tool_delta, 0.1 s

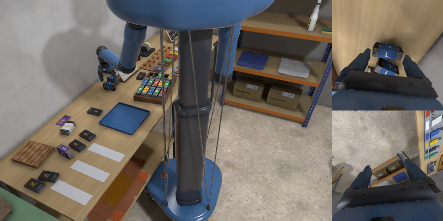R 356 788 1532, 6 95 31, -71 -18 68, 94. L -437 968 1526, 0 100 0, -96 0 29, 92. Base. Camera 1040, -2 63 77, 100 3 0

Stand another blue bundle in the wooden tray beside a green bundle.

R500500500 L500500505
